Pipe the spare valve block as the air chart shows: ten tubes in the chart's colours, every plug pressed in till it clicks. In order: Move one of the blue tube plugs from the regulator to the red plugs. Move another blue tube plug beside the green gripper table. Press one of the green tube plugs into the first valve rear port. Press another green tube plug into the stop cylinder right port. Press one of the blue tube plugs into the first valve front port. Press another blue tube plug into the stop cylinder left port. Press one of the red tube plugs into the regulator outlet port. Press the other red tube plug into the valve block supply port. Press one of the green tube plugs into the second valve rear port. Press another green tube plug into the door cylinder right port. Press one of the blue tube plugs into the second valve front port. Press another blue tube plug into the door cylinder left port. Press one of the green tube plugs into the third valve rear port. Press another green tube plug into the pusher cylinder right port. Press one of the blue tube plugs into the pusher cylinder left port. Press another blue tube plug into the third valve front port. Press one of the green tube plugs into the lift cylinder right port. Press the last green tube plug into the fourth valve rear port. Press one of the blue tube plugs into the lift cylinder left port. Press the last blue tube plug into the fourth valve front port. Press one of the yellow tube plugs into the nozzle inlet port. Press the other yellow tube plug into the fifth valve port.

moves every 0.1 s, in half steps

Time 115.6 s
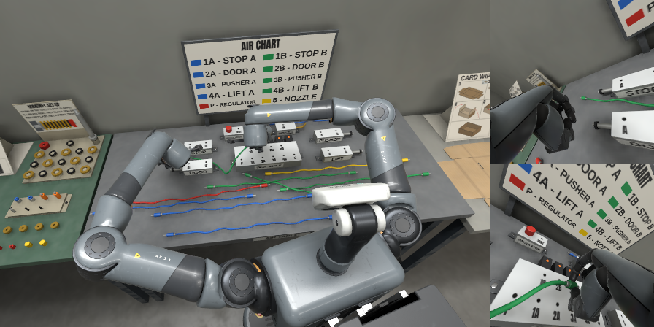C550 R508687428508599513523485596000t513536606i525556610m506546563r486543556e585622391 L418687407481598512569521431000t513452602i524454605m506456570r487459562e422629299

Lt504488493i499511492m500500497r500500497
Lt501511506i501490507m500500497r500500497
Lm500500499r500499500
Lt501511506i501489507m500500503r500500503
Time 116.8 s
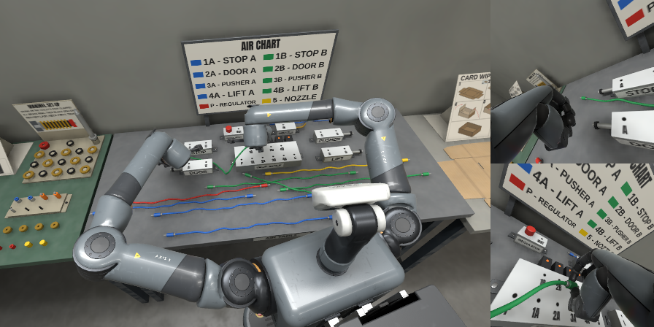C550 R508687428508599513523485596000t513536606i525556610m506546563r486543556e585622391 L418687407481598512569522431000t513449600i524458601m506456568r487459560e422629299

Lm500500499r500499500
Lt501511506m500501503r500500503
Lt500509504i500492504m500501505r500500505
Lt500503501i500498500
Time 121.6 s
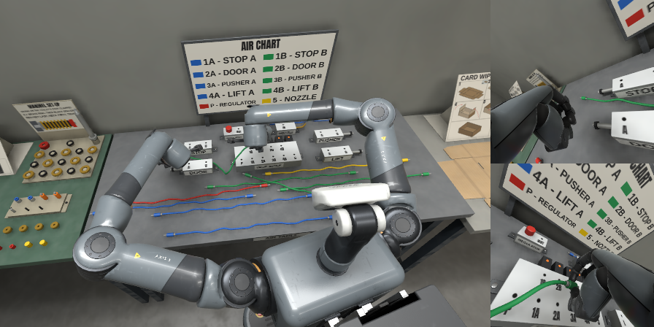C550 R508687428508599513523485596000t513536606i525556610m506546563r486543556e585622391 L418687407481598512569522431000t513452603i524454606m506456566r487459559e422629299

Lt500510504i501491505m500501505r500500504
Lt501506502i501495502m500500506r500501505
Lt502497498i500503497m500500503r500500502
Lt504486493i499513491m500499499r500500499
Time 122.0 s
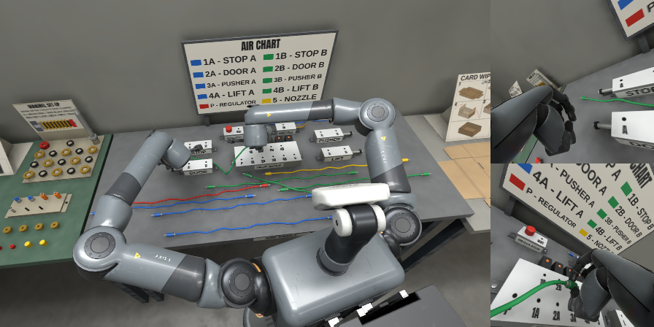C550 R508687428508599513523485596000t513536606i525556610m506546563r486543556e585622391 L418687407481598512569522431000t513459606i524448609m506456572r487460564e422629299

Lt506479487i499519485m500500497r500500497
Lm500500497r500500497
Lt504489493i499510492m500500497r500500497
Lt501512507i501489508m500500497r500500497
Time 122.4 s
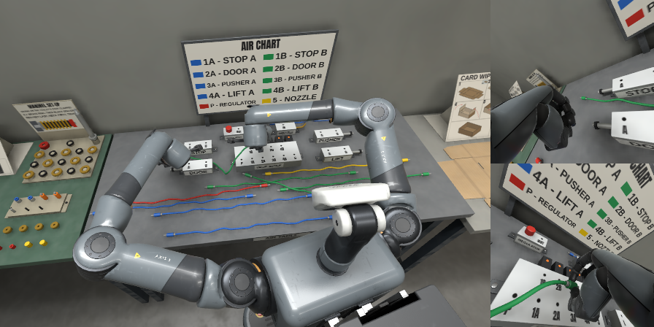C550 R508687428508599513523485596000t513536606i525556610m506546563r486543556e585622391 L418687407481598512569521431000t513449600i524458602m506456568r487459560e422629299

Lm500501500r500499501
Lt501511506m500500503r500500504
Lt500509504m500500505r500500505
Lt500503501i500498500m500500504r500501504
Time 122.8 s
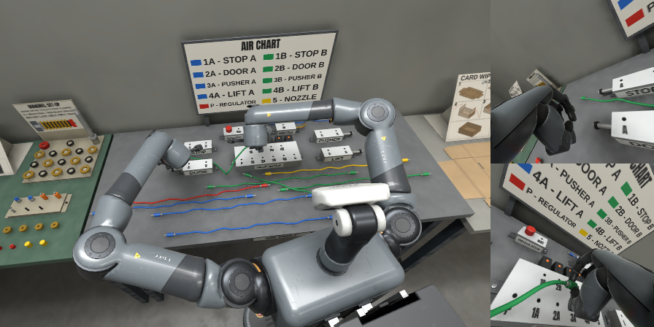C550 R508687428508599513523485596000t513536606i525556610m506546563r486543556e585622391 L418687407481598512569522431000t514460607i524447610m506456571r487459563e422629299

Lt502492495i500508494m500500501r500500501
Lt505482489i499516487m500500498r500500498
Lt506479486i499519485m500500497r500500497
Lt504485491i499513490m500500497r500500497
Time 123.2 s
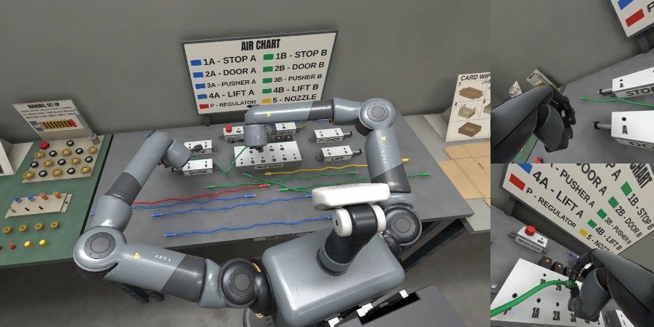C550 R508687428508599513523485596000t513536606i525556610m506546563r486543556e585622391 L418687407481598512569521431000t513449600i524458602m506456569r487459562e422629299

Lt501506504i500494504m500500497r500500497
Lt500512507i501487509m500500497r500499498
Lm500500501r500500501
Lm500500504r500500504
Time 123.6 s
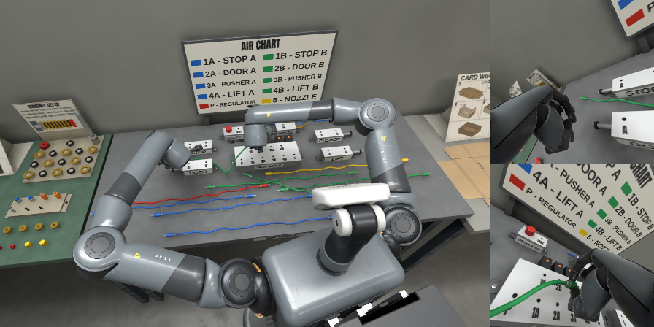C550 R508687428508599513523485596000t513536606i525556610m506546563r486543556e585622391 L418687407481598512569522431000t513458606i524448609m506456568r487459561e422629299

Lt500504501i500497501m500500505
R508500501 L493500508498504504500t501502500i500499500m500500504r500500503
R520502503 L487502519495512508500t501503500i500498499m500500503r500500503
R537506509 L473504536491522515500t502509501i501491500m500500503
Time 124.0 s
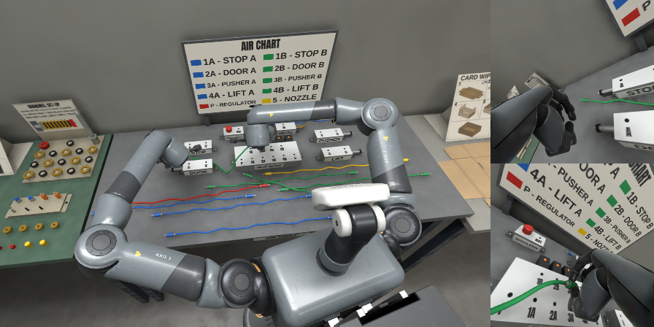C550 R511687429508599514523485596000t513536606i525556610m506546563r486543556e587621391 L416687410478597510563522426000t514462606i525446609m506456573r487459565e422629301

R551510510 L462506551488528523500t502504501i500496500r500500502
R559512512496504496500t507512493i499489493 L457510561486534525500t502507501i501493501
R561514512493506487500 L455512563484536527500t501503500i500498500
R557514510488512477500t507513493i499488493 L453518561486534527500t501507500i501494500
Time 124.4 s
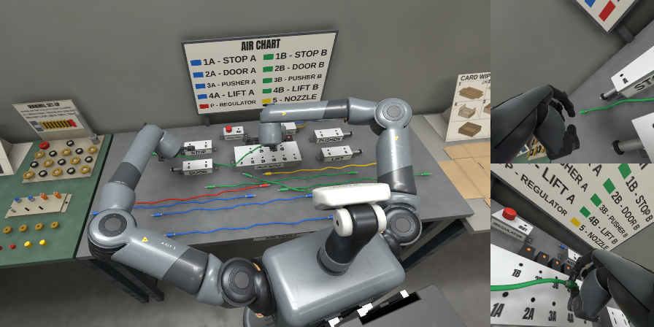C550 R524690431514598510525487596000t514536606i525556610m506546563r486543556e596622391 L406689423462592506539522411005t516468607i525438609m506456575r487459566e423631310

R551516510484518467500t507515492i499485491 L456522557488534525500
R545520511483520463500t507517490i499483489 L458526553488532523500
R539524509484518467500t507520488i498481487 L460528551488530523500t501501501i500499500
R532528506489512479500t507516491i499484490 L464530548488528521500
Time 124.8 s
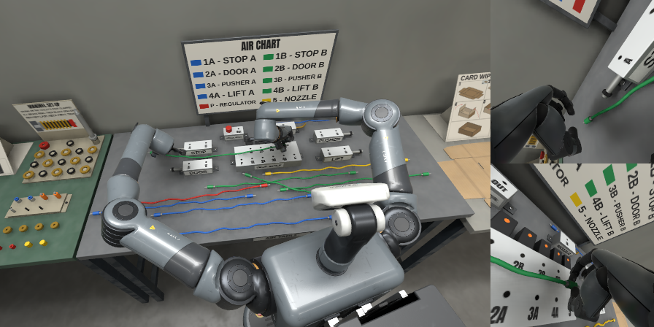C550 R534694433538592495535490593000t513536606i525556610m506546563r486543556e591624393 L397694434448585508514517402011t517473608i526435609m506456575r487459566e425635320

R522528504495504490500t506512493i499489493m500500499r500500499 L471530542491524517500t501499500e513520539
R514526501t506510495i499490495 L486522527495518512500e520494534
R506522498i499490494 L493508512e524470526
R504514498m500500501 L494496502500502502500e519470513
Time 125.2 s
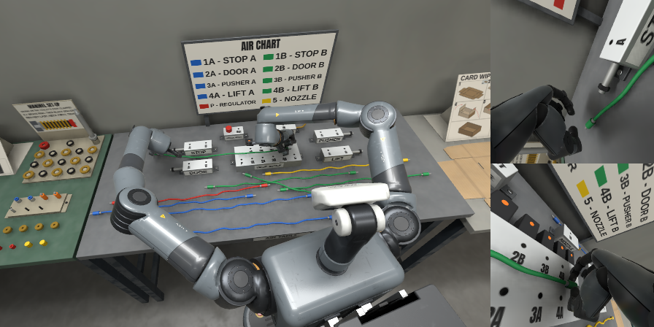C550 R537699433540591494536491593000t513536606i525556610m506546562r486543555e590626394 L393698439443582510502514401010t517472607i526435609m506456575r487459566e429635327

L494494500500500502500
hold
hold
hold
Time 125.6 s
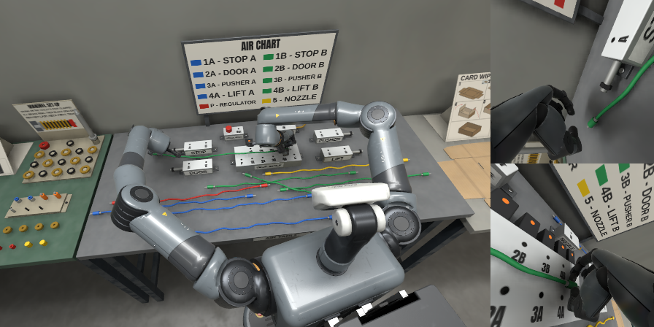C550 R537700433540591494536491593000t513536606i525556610m506546563r486543555e590627394 L393698439443581510502514401010t517472607i526435609m506456575r487459566e430633328

hold
R500502500
R500504500t504508496i499492496r500500501
R500504500t502503499i500497499r500500501
Rt500499500i500501500r500500499
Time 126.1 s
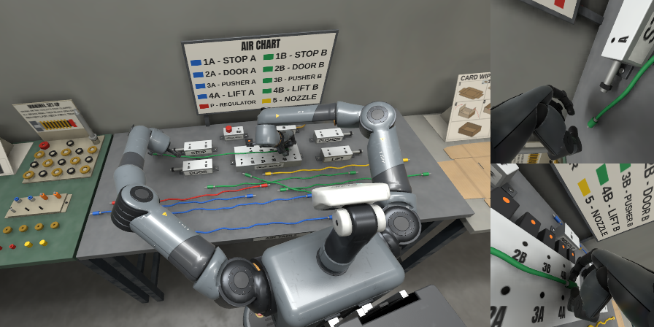C550 R537700433540591494536491593000t513535607i525556611m506546563r486543556e590627394 L393698439443581510502514401010t517472607i526435609m506456575r487459566e430633328

Rt500499500r500500499
Rt500498500i500502500
Rt500498500i500502500
Rt501494501i501507499m500499502r500499502
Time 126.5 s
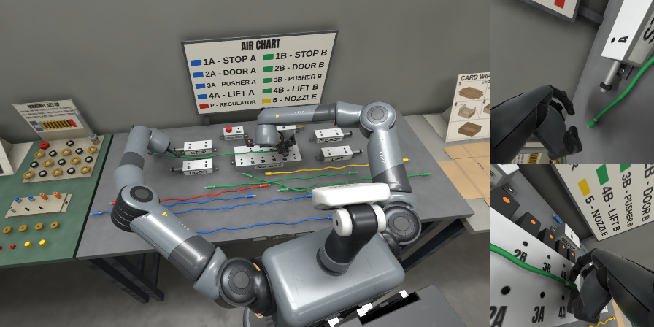C550 R537700433540591494536491593002t513533607i525558611m506546563r486543555e590627394 L393698439443581510502514401010t517472607i526435609m506456575r487459566e430633328

Rt503493500i501509498m500499506r500499505
Rt503496500i500506498m500498507r500499505
Rt503499500m500499507r500499505
Ri500499500m500500505r500499505
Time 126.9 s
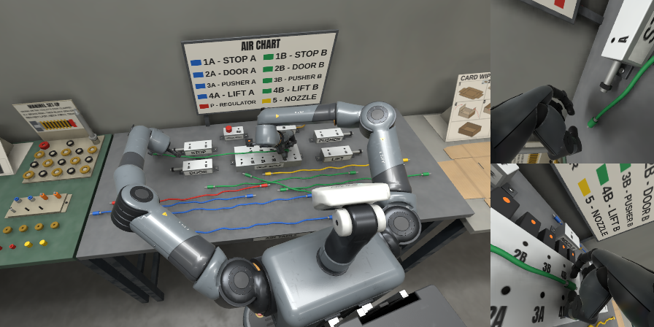C550 R537700433540591494536491593011t516528607i526566609m506543570r487542560e590627394 L393698439443581510502514401010t517472607i526435609m506456575r487459566e430633328

Rm500500504r500499505
Rr500499504
R500496500r500499503
R500492500m500500501
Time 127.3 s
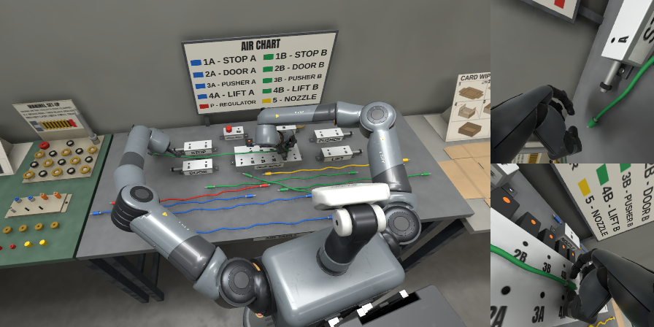C550 R537700433540591494535491593010t517528607i526565609m506543574r487541566e590627394 L393698439443581510502514401010t517472607i526435609m506456575r487459566e430633328

R500484500500500496500
R498478498499496490500
R496476498499492482500
R494474500500488474500e459478487
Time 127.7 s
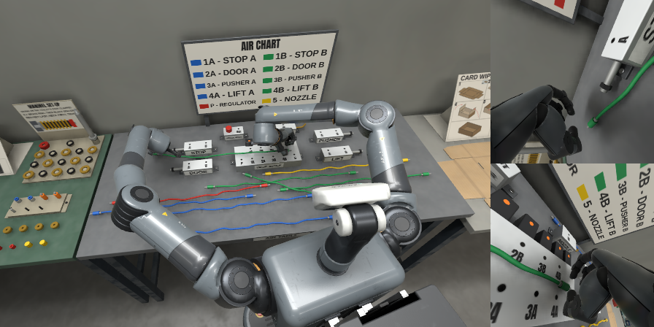C550 R537697433545589494533489594010t517528607i526565609m506544575r487540567e588625393 L393698439443581510502514401010t517472607i526435609m506456575r487459566e430633328

R492476499498484466500e441466478
R490480499499482462500e434464471
R492484499499482464500e444478476
R494488500498486470500
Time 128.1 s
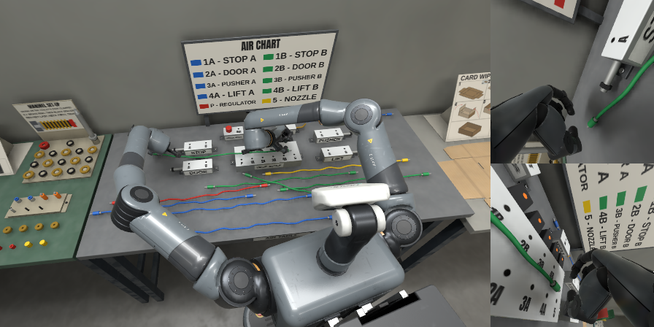C550 R536691433569573501516483597010t517528607i526565609m506544575r487540567e575619388 L393698439443581510502514401010t517472607i526435609m506456575r487459566e430633328

R498492500499490480500
R500496500501494488500
R500498500
R500498500500498498500
